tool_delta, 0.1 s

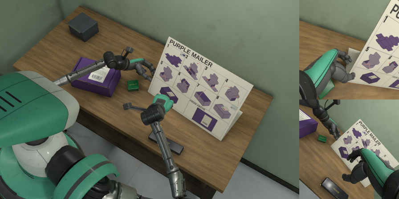R 35 1129 675, 4 99 12, 32 -13 94, 49, tips 15 15 125, 24 79 125, 7 79 125, -10 40 66, -21 39 60. L 6 1221 925, 70 56 -44, -33 -29 -90, 37, tips 15 -21 124, 23 -73 125, 6 -73 125, -10 -40 66, -22 -39 60. Base. Camera 2103, 0 84 54, 100 0 0

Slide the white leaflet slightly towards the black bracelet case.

R500500500500500500501t500500500i500500500m500500500r500500500l501500500 L501500469500500500501t500501500i500501500m500499500r500500499l500500500 B500500500
